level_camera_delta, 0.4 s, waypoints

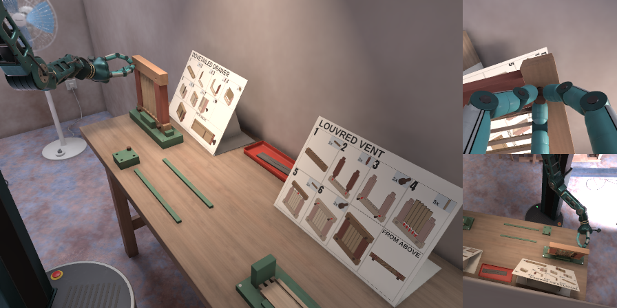R -405 482 1385, 81 4 58, 43 -71 -56, 9, tips 0 -12 152, 11 7 151, -11 6 152. Base. Camera 737, 0 55 84, 100 1 0

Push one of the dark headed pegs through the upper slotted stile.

R512500508500500500522t500528481i465481470m536479467 B500500500
